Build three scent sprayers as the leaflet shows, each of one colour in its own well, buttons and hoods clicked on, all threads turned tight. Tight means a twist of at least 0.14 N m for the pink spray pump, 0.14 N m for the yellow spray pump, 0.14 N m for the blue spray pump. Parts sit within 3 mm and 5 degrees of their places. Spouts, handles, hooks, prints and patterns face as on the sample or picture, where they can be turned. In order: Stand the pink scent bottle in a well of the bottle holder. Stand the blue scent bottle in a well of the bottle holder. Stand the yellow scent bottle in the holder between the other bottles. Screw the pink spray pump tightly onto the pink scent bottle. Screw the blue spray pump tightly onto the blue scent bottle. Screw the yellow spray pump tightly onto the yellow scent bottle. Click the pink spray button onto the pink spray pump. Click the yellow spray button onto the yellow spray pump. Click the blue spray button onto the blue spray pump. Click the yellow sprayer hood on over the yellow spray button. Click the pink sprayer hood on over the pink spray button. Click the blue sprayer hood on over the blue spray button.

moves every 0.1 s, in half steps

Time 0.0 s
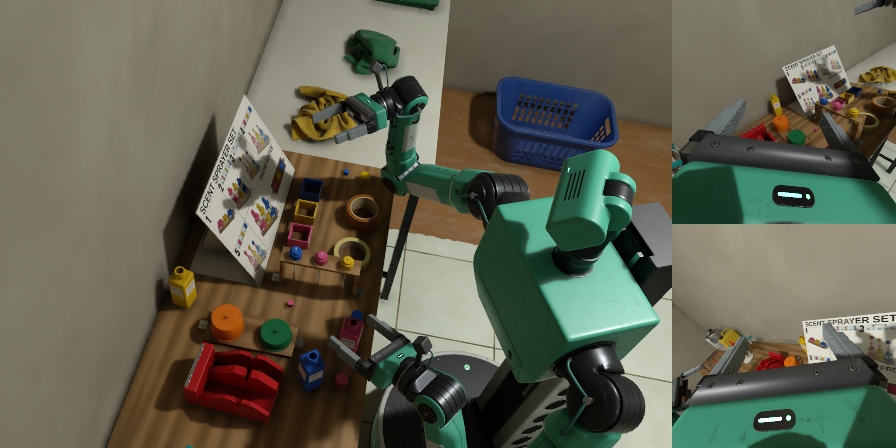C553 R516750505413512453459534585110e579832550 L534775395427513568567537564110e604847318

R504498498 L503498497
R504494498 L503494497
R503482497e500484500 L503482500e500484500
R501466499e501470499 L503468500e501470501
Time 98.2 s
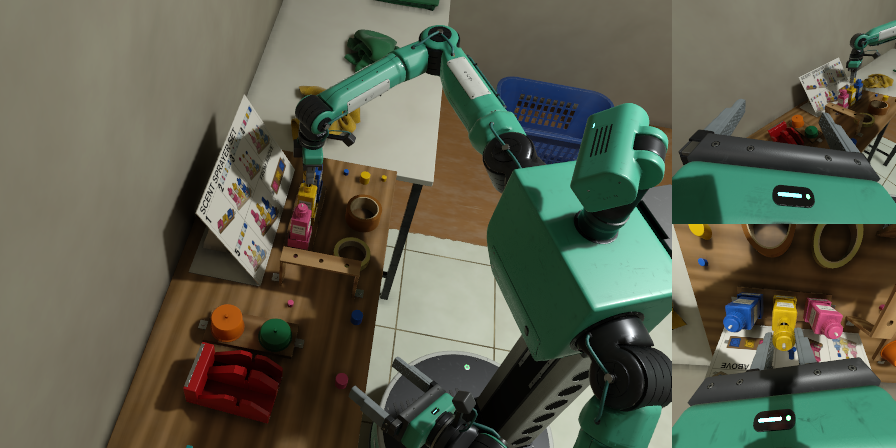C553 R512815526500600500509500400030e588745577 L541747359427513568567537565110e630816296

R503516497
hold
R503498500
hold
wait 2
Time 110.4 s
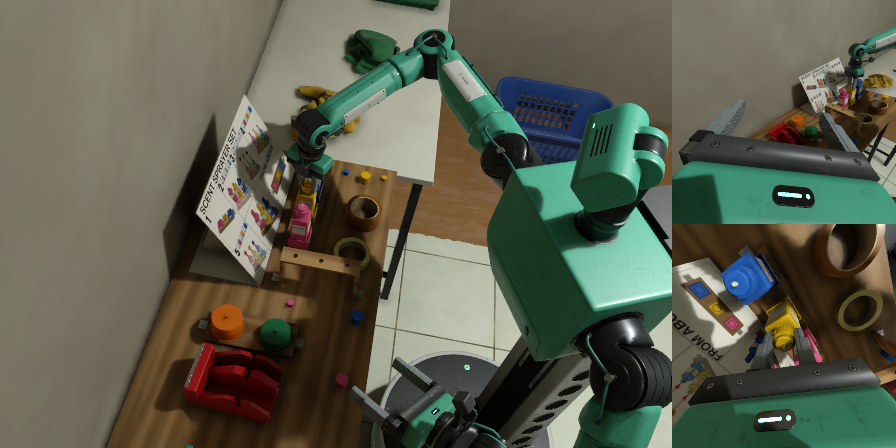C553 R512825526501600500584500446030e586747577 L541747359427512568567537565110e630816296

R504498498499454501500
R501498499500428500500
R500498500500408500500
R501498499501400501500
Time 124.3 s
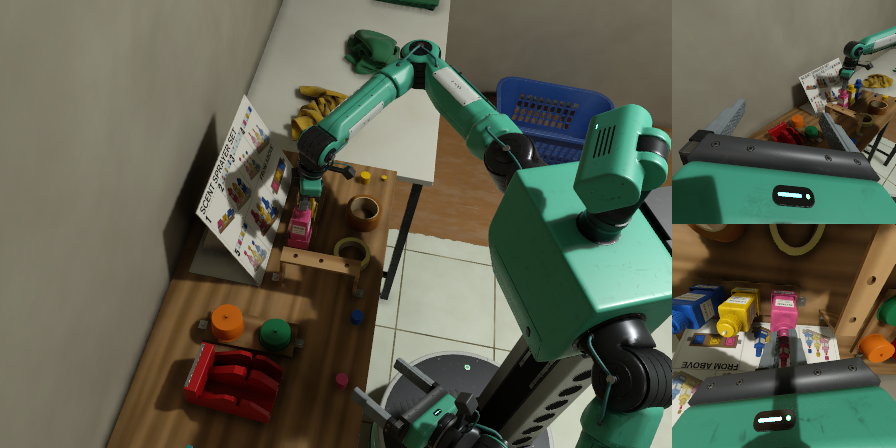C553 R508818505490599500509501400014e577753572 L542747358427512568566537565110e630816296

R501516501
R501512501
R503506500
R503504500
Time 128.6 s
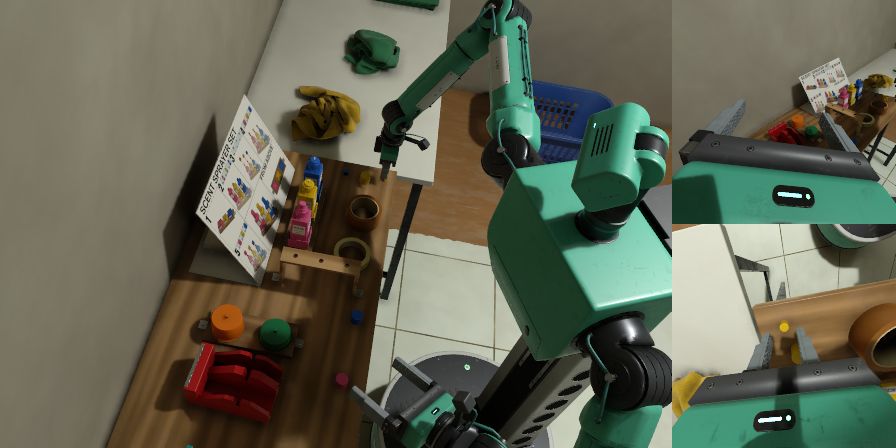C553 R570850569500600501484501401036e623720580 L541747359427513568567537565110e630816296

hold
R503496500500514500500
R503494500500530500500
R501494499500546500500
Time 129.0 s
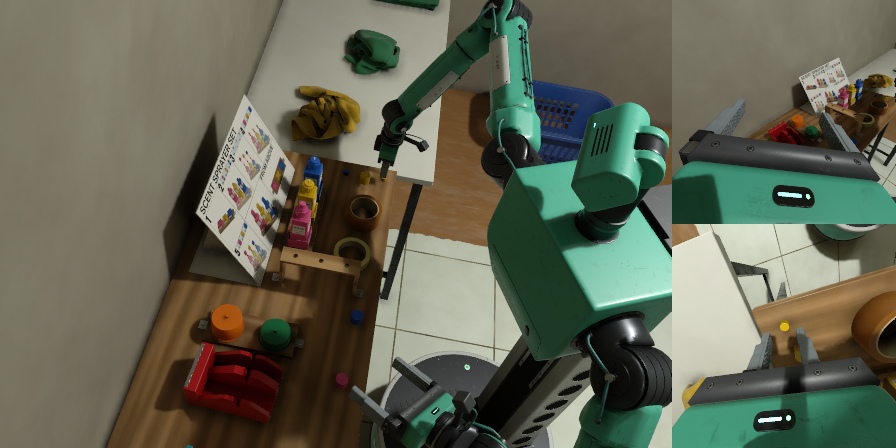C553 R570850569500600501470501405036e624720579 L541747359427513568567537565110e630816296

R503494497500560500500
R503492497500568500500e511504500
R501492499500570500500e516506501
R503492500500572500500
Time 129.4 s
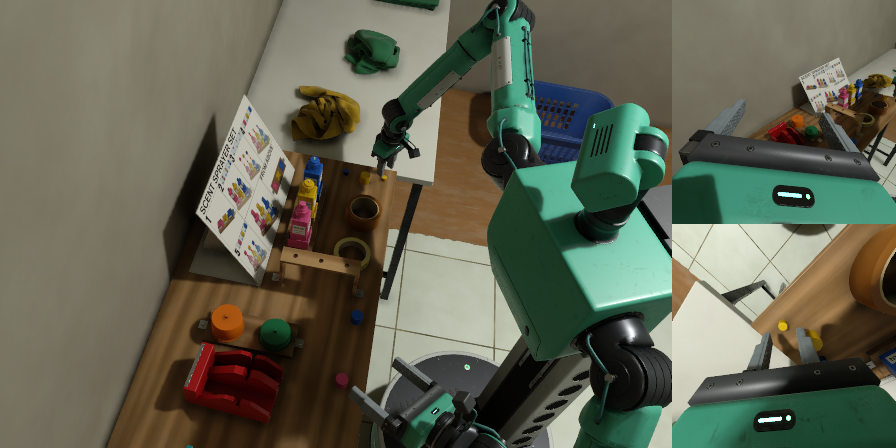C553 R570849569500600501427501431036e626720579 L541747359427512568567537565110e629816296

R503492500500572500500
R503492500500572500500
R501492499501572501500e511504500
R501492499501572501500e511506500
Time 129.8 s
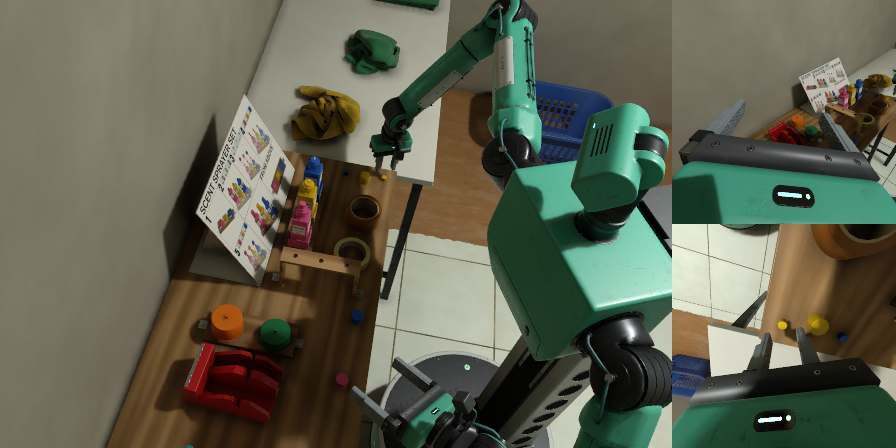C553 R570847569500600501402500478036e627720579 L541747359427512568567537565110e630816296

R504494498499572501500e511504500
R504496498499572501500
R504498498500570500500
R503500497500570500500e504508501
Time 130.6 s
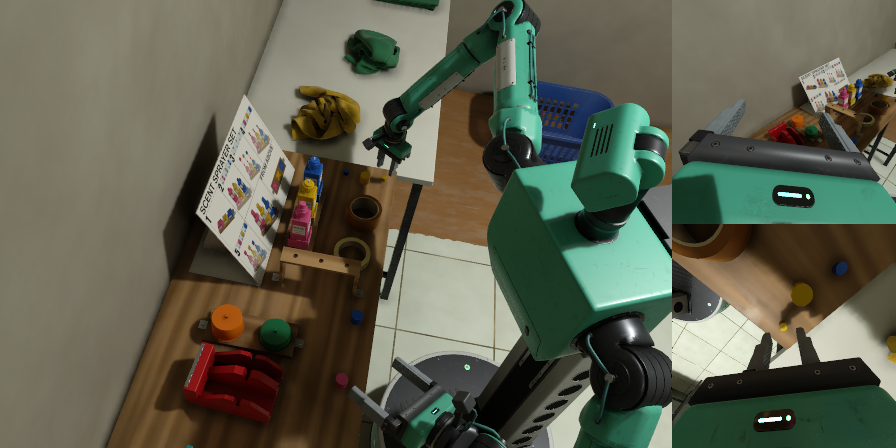C553 R570848569500600501434499575036e630723580 L541747359427513568567537565110e630816296

R501502499500572500500
R503504500500574500500
R503502500501572501500e507510501
R501502499501566501500
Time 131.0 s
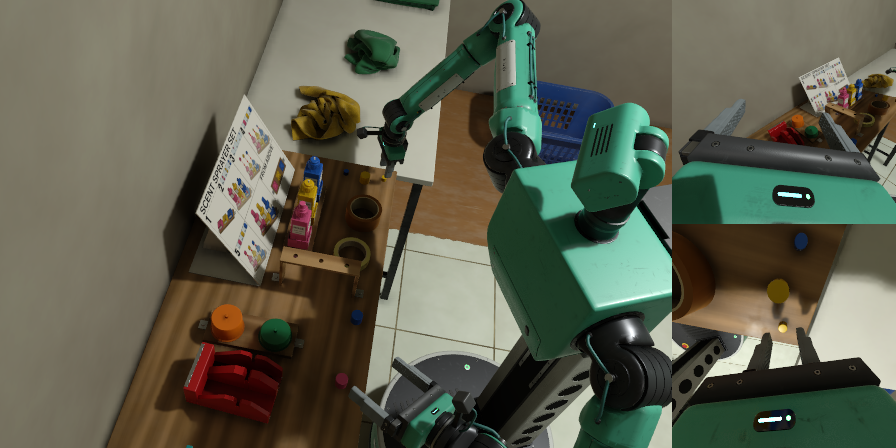C553 R570849569500600501482499598036e631724580 L541747359427513568567537565110e630816296

R501502499499558501500
R501502499500548500500
R501500499500538500500
R503498497500522500500
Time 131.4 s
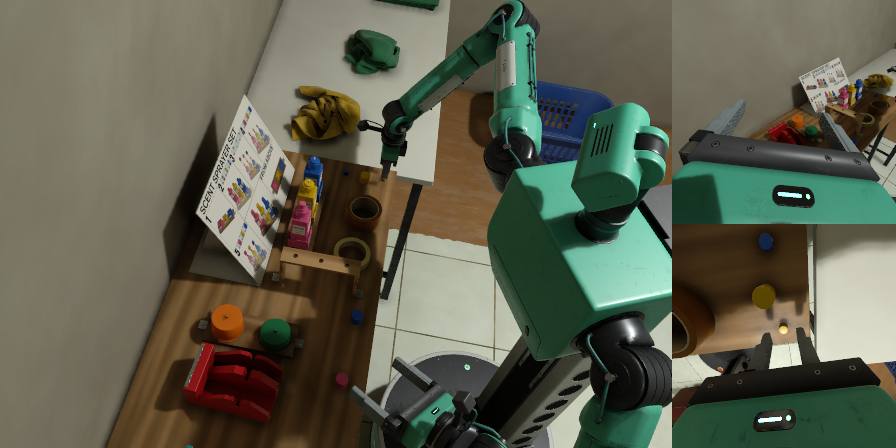C553 R570850569500600501515499599036e631725580 L541747359427513568567537565110e630816296

hold
hold
hold
R499498504500492500500
R496498507500484500500
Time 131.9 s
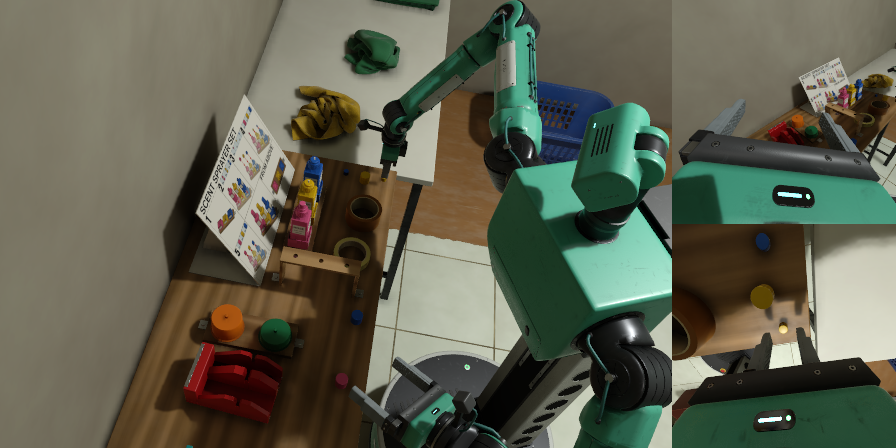C553 R570850570500600501514499599036e631725580 L541747359427512568567537565110e630816296

R495496511500476500500e504504501
R495492511500468500500
R500488503500464500500
R507486493500462500500
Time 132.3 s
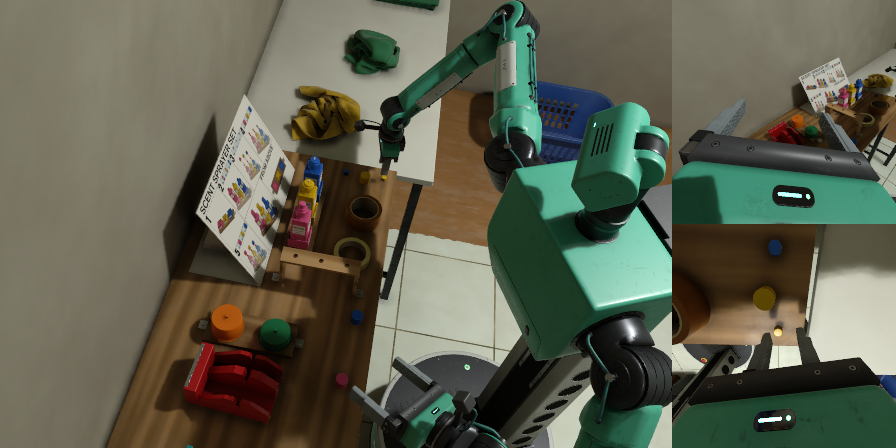C553 R569849571500600501492499600036e631725580 L541747359427513568567537565110e630816296

R510494487500464500500
R508506486501466501500
R507512490500474500500
R504508496500482500500
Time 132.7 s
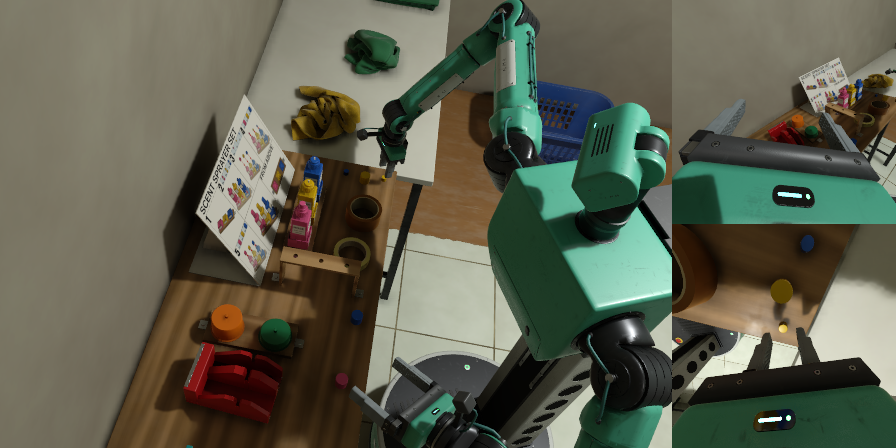C553 R570850569500600501468499595036e630724580 L541747358427512568567537565110e630816296

hold
R501500499
R503498500500500500500
R503498500
hold
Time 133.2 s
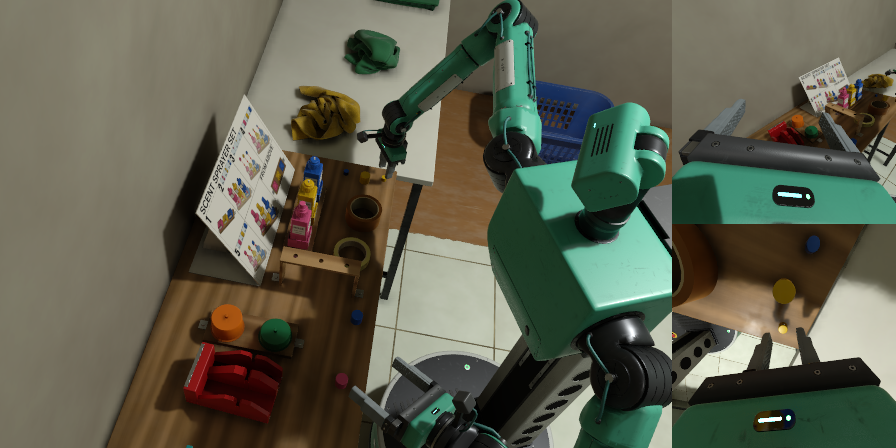C553 R570850569500600501465499594036e629724580 L541747359427512568567537565110e630816296

R501498499499498501500
R500498500499486501500
R499498504500472500500e497502500
R497496506500454500500
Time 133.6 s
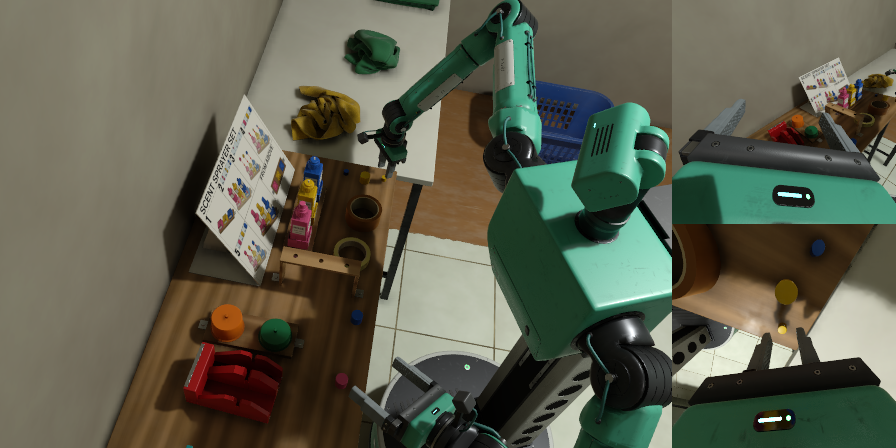C553 R570850570500600500455500589036e629724580 L541747359427512568567537565110e630816296

R496494510500438500500
R496492510501430501500e500498500
R497490509501428501500
R500488503500428500500
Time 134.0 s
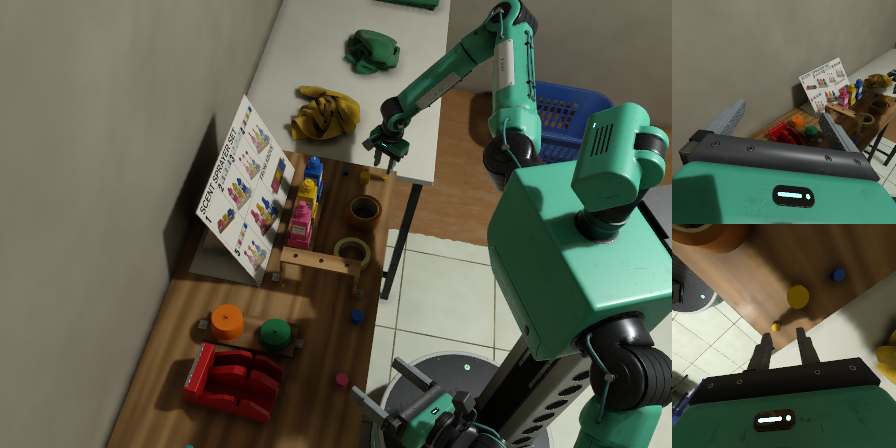C553 R569849572500600501418499557036e629724580 L541747359427513568567537565110e630816296

R504486498500428500500
R504484493500428500500e506492497
R507488490500426500500e507494498
R508494488500428500500e501494499
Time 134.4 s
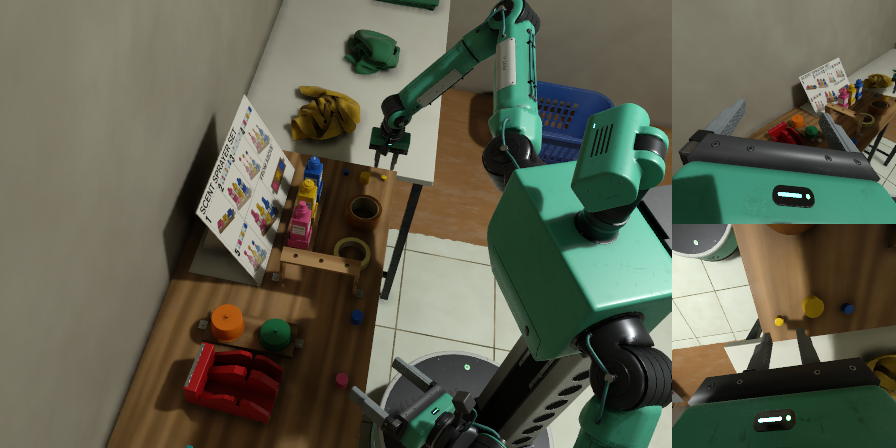C553 R569847571500600500400500507036e629722579 L541747358427512568567537565110e630816296

R510498487500428500500e496494499
R507504490500428500500e492498500
R505510494500428500500e487500502
R504512496500428500500e484502502
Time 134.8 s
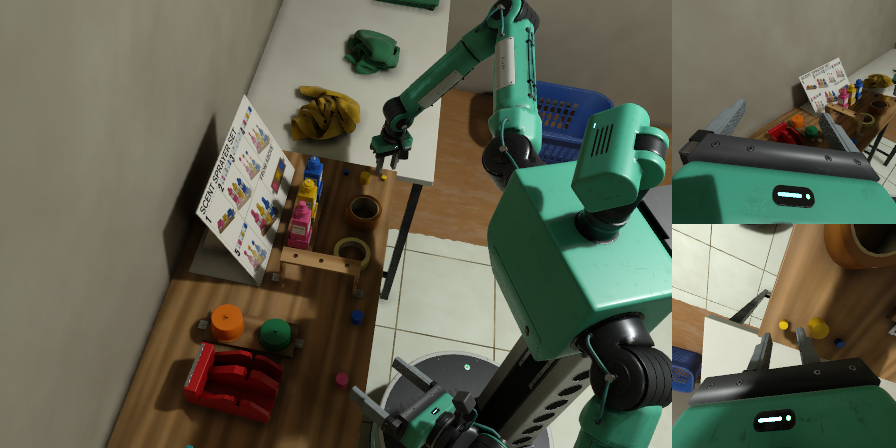C553 R570848569500600501411500455036e628721579 L541747358427512568567537565110e629816296

R503512497500434500500e484502502
R501508499501450501500e490502502
R501504499501466501500
R503500497500482500500
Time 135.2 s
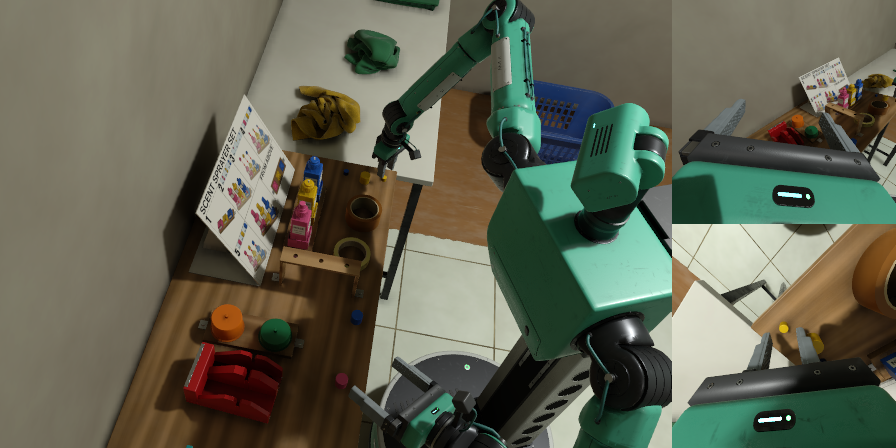C553 R570850569500600501435501424036e626721580 L541747359427513568567537565110e629816296

hold
hold
hold
R501498499500516500500
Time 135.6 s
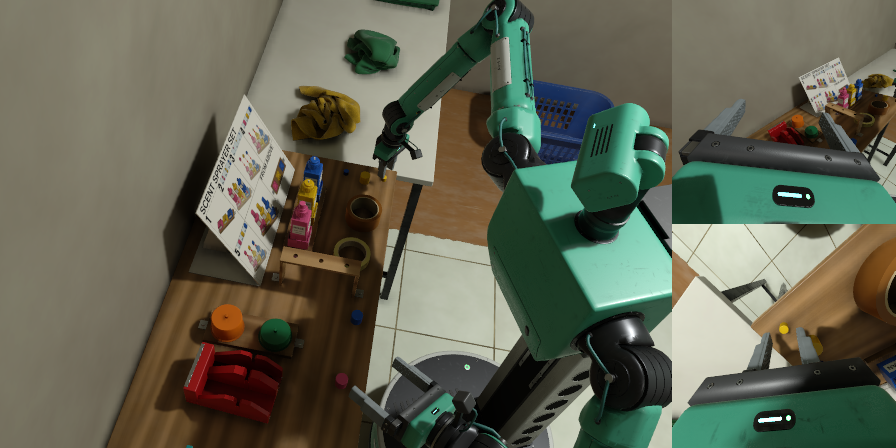C553 R570850569500600501436501423036e625721580 L541747359427513568567537565110e630816296

R501496499500532500500
R503496500500546500500
R503496500499558501500
R503496500500564500500e510506501
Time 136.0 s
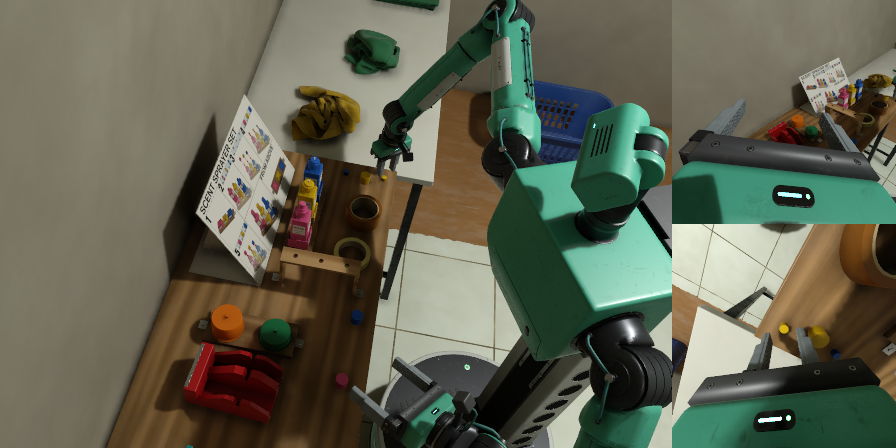C553 R571850569500600500412500452036e626721580 L541747359427513568567537565110e630816296

R501494499500570500500
R501494499501572501500
R503494500500572500500e508504500
R503494500500572500500
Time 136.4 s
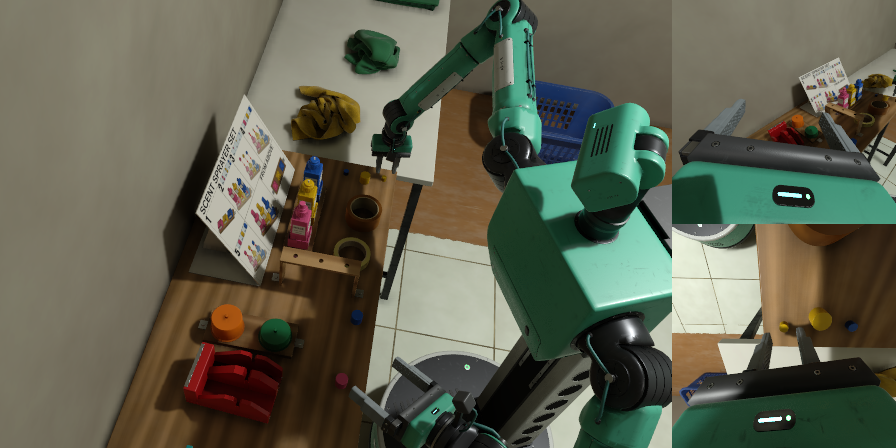C553 R570849569500600500400500503036e628722580 L541747359427512568567537565110e630816296

R503494500500572500500e508506500
R501494499500572500500
R501496499500570500500e510508501
R501496499500572500500
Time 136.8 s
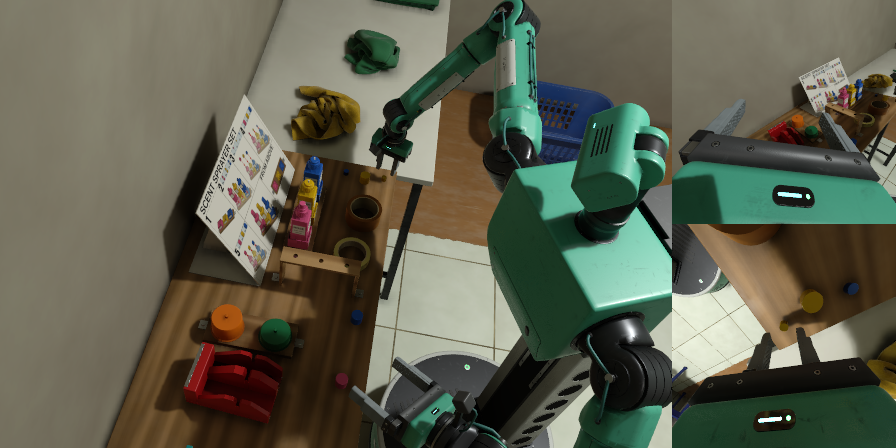C553 R570849569500600500416500554036e630723580 L541747359427513568567537565110e629816296

R501494499500572500500
R503496500500572500500e506506500
R503496500501570501500
R503498500501570501500
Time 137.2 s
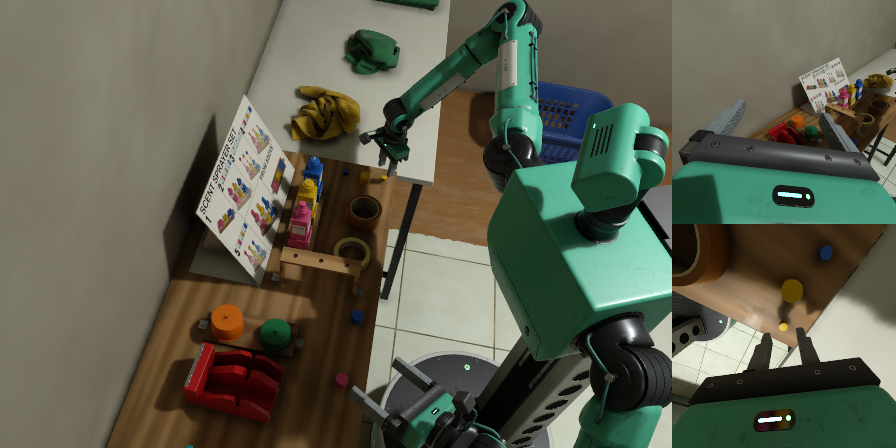C553 R570848569500600501455499589036e632724580 L541747359427513568567537565110e629816296

R501500499500570500500e507510501
R501502499500572500500
R503500500500572500500
R503500500500572500500e507508501
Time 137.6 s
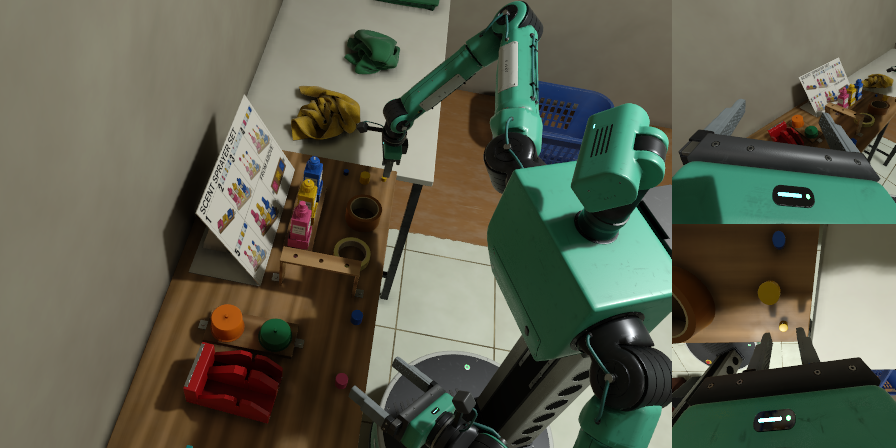C553 R571849569500600501506499600036e633725580 L541747359427513568567537565110e629816296

R501500499500572500500
R501500499500572500500
R503502500500572500500e507510501
R503502500500572500500
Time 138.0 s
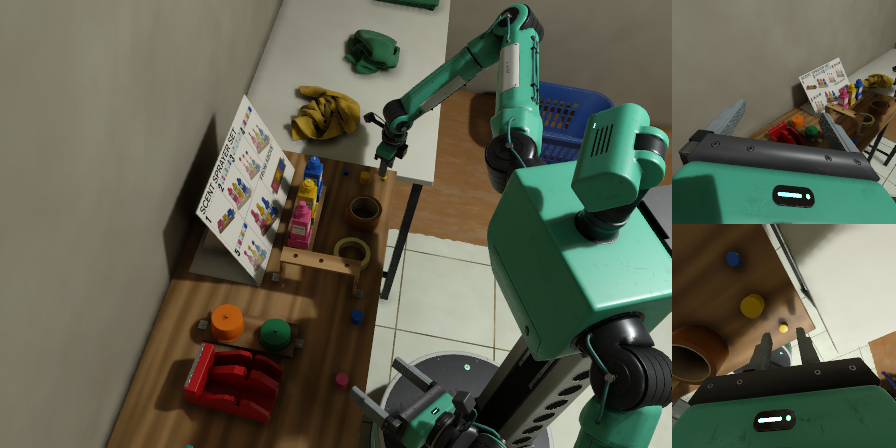C553 R570850569500600500557500582036e634727580 L541747359427513568567537565110e630816296

R503500500500572500500
R501500499500566500500e507506501
R501500499501560501500
R501500499500550500500
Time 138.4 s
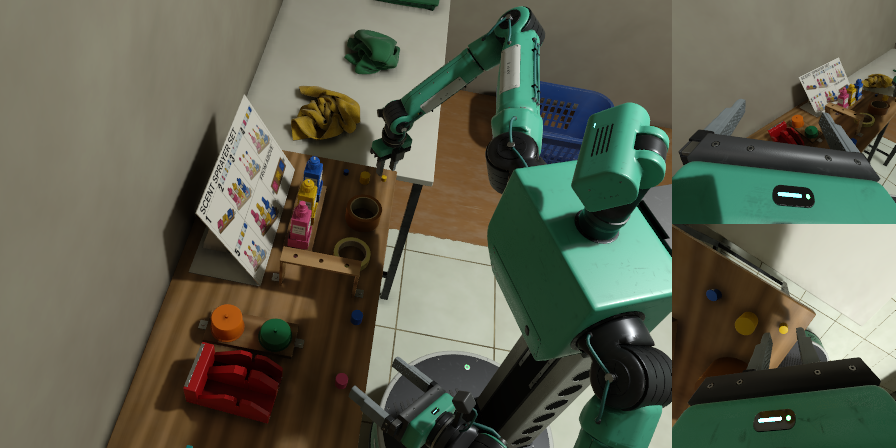C553 R571850569500600501588500547036e635729580 L541747359427513568567537565110e630816296

R501500499500536500500
R501498499500520500500
hold
hold
hold
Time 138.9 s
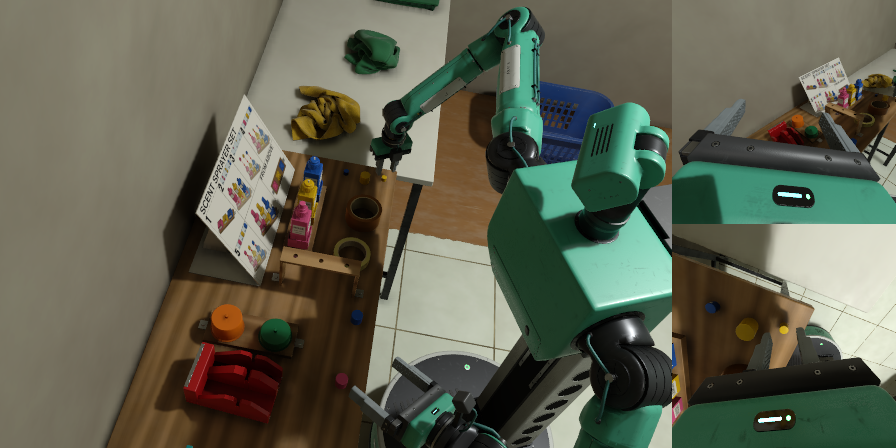C553 R570850569500600500593500536036e635729580 L541747359427513568567537565110e630816296

R501498499500514500500e506508500
R501498499500530500500
R503496497500548500500
R503494497500564500500
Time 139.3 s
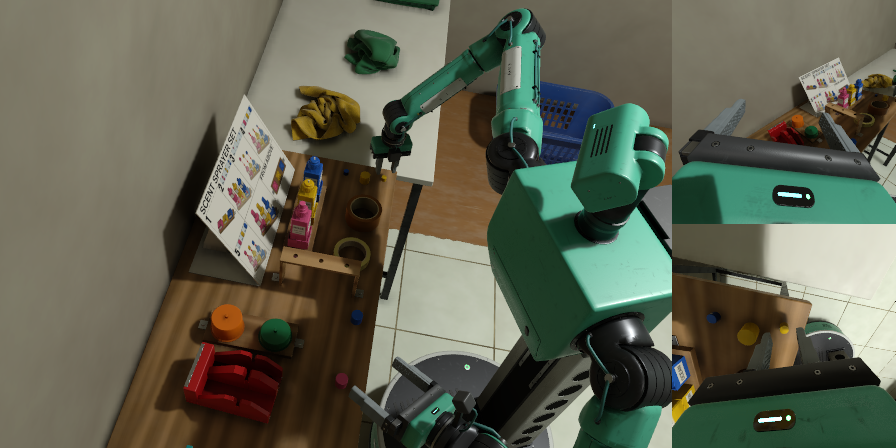C553 R570850569500600500599500515036e636730580 L541747359427513568567537565110e629816296

R501496499501572501500e511510500
R501498499501574501500
R504500498500572500500
R504500498500568500500e508512500
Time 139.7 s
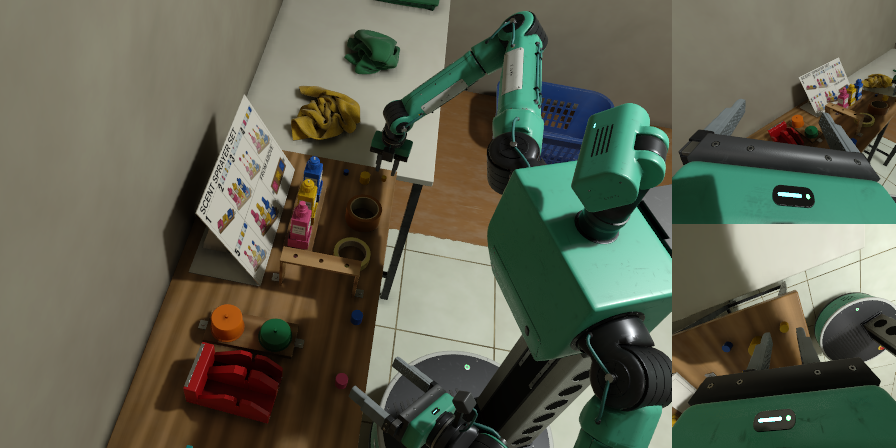C553 R571850569500600501593500462036e638732580 L541747359427512568567537565110e629816296

R501500499500554500500
R501500499499536501500
R503498500500520500500
hold
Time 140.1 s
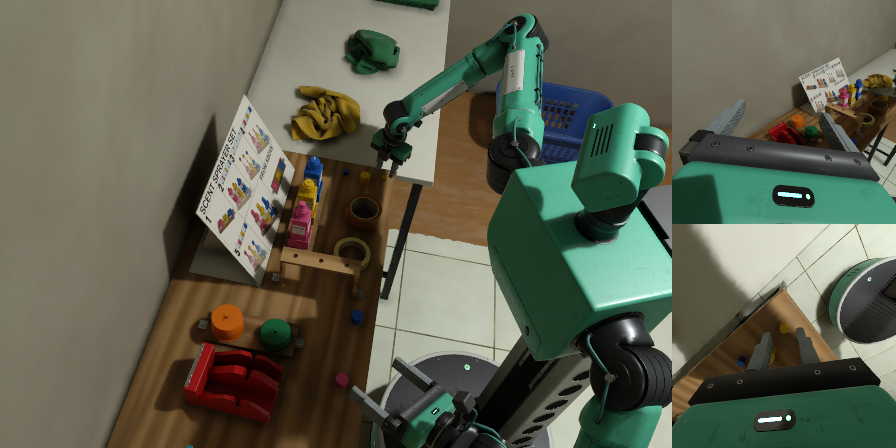C553 R571850569500600501577501437036e639734580 L541747359427513568567537565110e629816296

R501498499500500500500
hold
R503498500500498500500
R500496503500488500500
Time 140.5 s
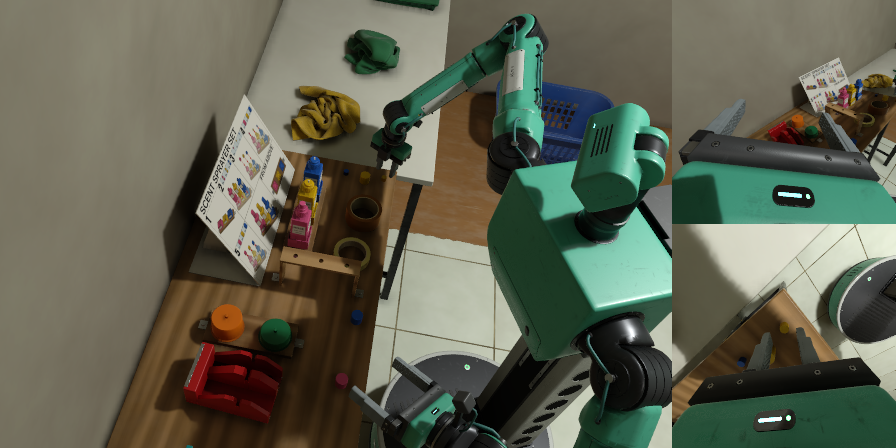C553 R570850569500600501578500438036e639734580 L541747359427512568567537565110e629816296

R497496506500474500500
R496492507500458500500
R496486510500444500500e503492500
R496480507501434501500e507494498
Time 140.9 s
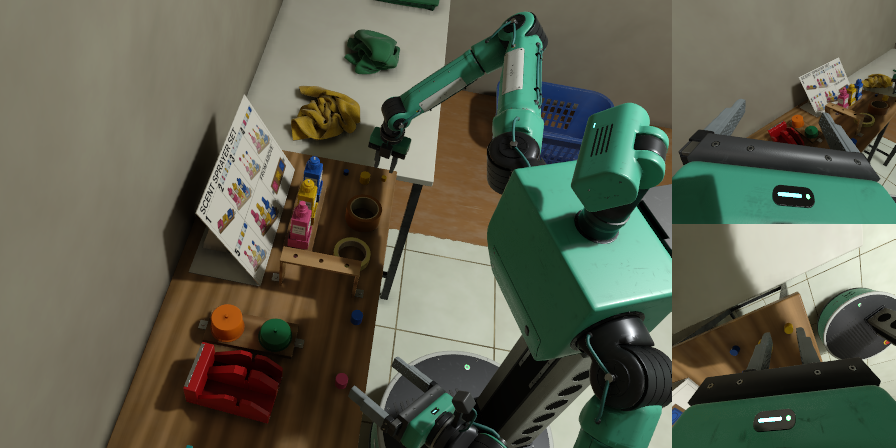C553 R569848571500600501595500468036e639732580 L541747359427513568567537565110e630816296

R499478504501432501500e506492497
R501478501500432500500
R503478500500432500500
R504480496500434500500
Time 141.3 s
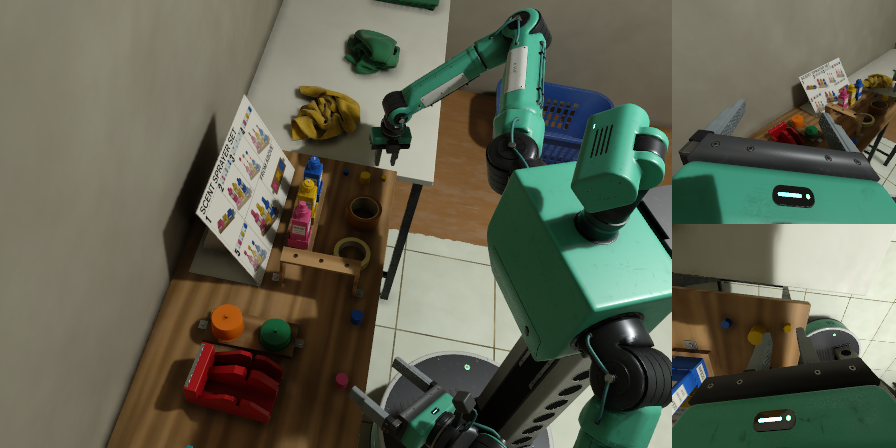C553 R569844571500600501598500519036e640730579 L541747359427513568567537565110e629816296

R507488490500436500500e504492498
R507502490500436500500e499496501
R508514491500434500500e492498503
R505518491500432500500
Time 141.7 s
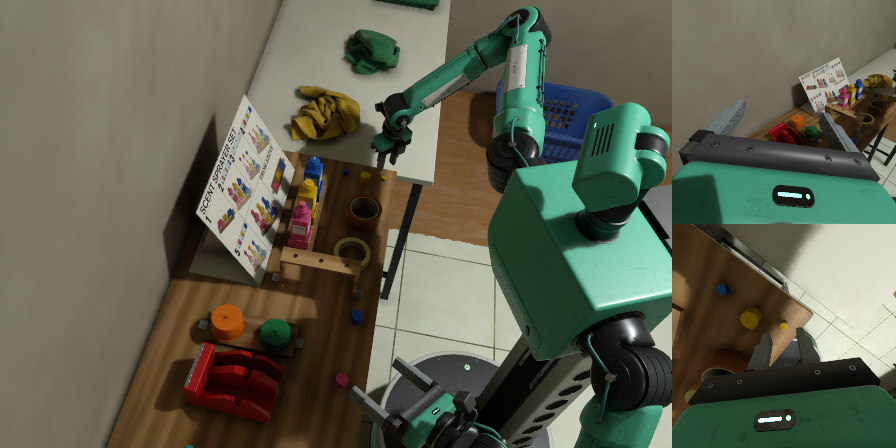C553 R570845570500600500578500563036e639728579 L541747359427512568567537565110e630816297

R504520493500432500500
R504518496500434500500
R504516496500438500500e486500503
R504512496501454501500
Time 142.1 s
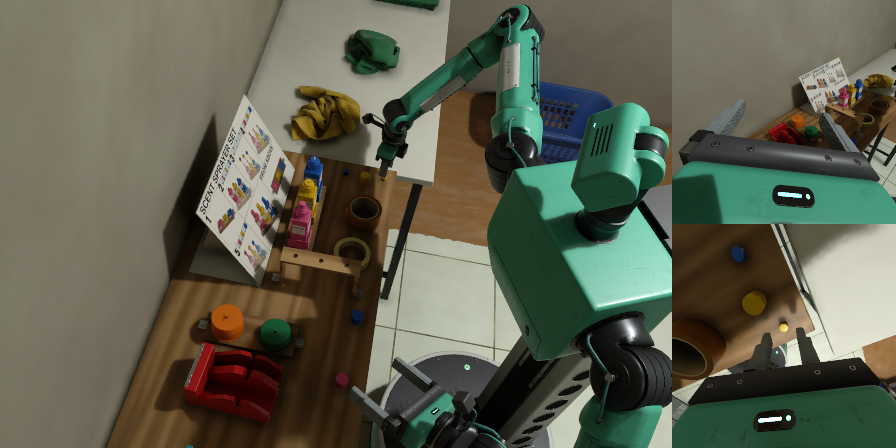C553 R571850569500600500541499591036e635728580 L541747359427513568567537565110e630816296

R503508497500468503500
R501502499500484500500
hold
R501498499500500500500
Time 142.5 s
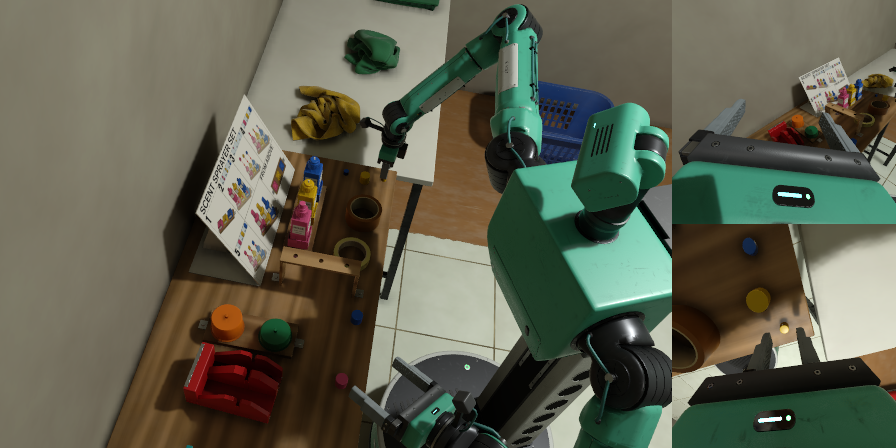C553 R570850569500600501531499595036e633728580 L541747359427513568567537565110e630816296

hold
R503500500
R503514500
R503530500
R500536500
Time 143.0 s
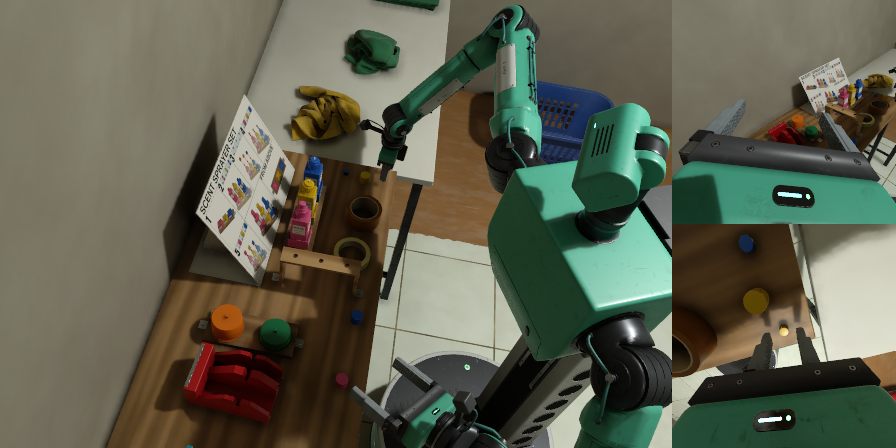C553 R571854569500600500531500595036e631729581 L541747358427512568567537565110e630816296

R501532501
R503518500
hold
hold
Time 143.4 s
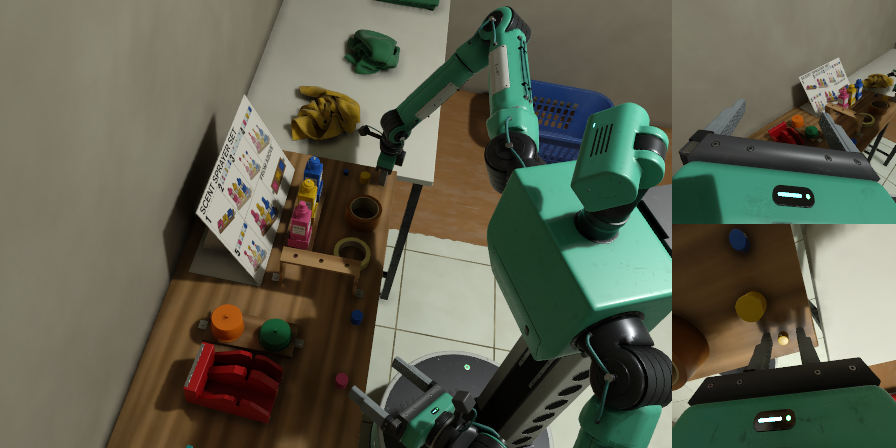C553 R570859569500600501531500595036e627731581 L541747359427513568567537565110e630816296

hold
R501498499500500500464
hold
hold
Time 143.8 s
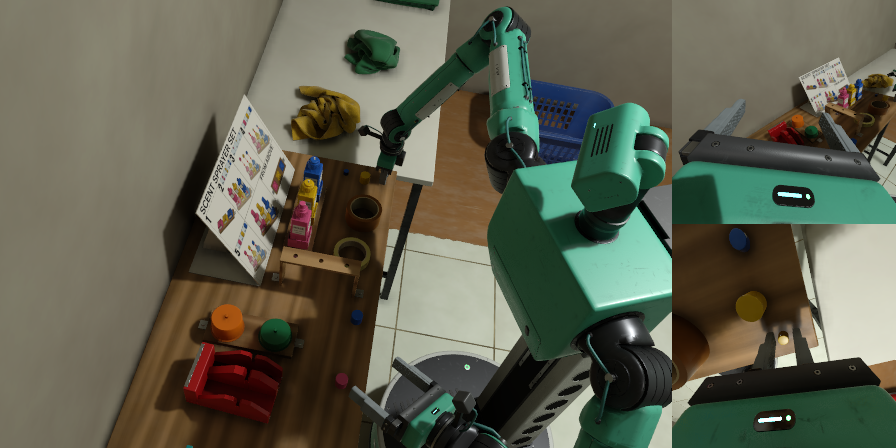C553 R570859569500600500531500595015e627731581 L541747359427513568567537565110e630816296

hold
R503494497
R501480499e518498498
R501464499501498501500
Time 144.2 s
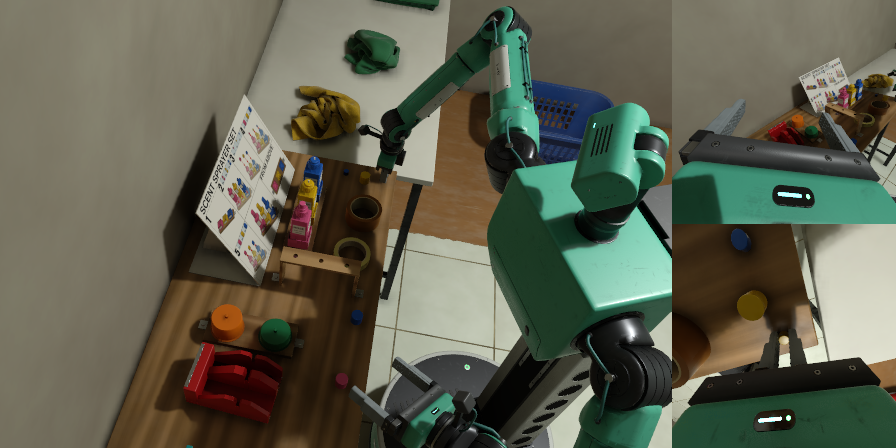C553 R570857569500600501531499595014e628731581 L541747359427513568567537565110e630816296

R496444493501492501500
R487430488500482500500
R477432481500460500500
R468442473500442500500e504494498
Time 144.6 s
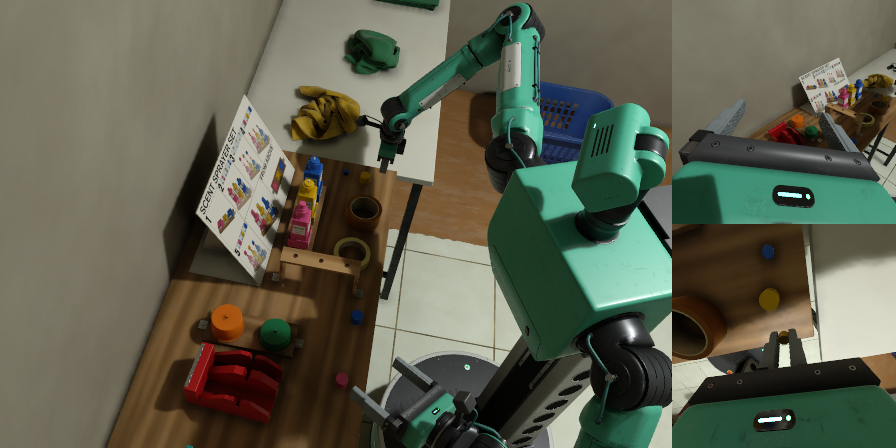C553 R567844567500600501516499599014e634726580 L542747358427512568567537565110e629816296

R462450470500434500500e496500502
R461452469500430500500e487502502
R461456469500428500500e479504502
R458458466500428500500e479506505
